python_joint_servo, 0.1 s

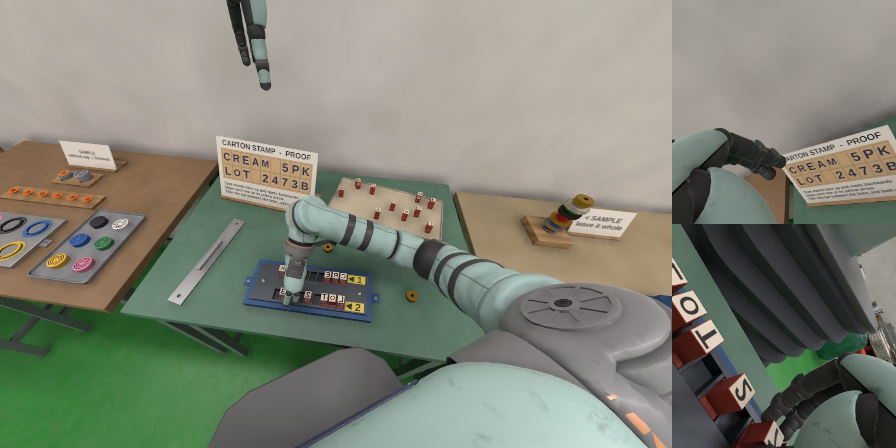R joints 40 27 -42 102 123 -114 -54, 336 -30 45, 10 24 -97, -88 48 3, 13, tips 13 26 104, 21 51 106, 5 51 105. L joints 143 31 -96 77 -101 93 -134, 462 -73 470, 0 0 -100, -100 0 0, 81, tips 13 10 103, 20 -89 104, 5 -89 105. Torso joints 297. Base. Head -23 47. Camera 103 -32 571, 58 -27 -77, -39 -92 3
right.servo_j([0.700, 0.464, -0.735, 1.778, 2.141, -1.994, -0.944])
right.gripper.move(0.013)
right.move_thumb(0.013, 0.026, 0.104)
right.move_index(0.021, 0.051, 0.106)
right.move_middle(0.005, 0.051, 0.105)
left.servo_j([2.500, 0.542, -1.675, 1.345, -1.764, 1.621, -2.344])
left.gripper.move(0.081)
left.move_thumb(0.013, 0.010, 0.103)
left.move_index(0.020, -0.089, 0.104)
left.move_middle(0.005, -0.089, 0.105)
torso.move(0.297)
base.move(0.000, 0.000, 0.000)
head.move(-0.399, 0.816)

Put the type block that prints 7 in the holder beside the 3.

right.servo_j([0.695, 0.461, -0.734, 1.777, 2.133, -1.993, -0.950])
right.gripper.move(0.000)
right.move_thumb(0.013, 0.034, 0.102)
right.move_index(0.020, 0.048, 0.104)
right.move_middle(0.005, 0.048, 0.104)
left.move_middle(0.005, -0.090, 0.105)
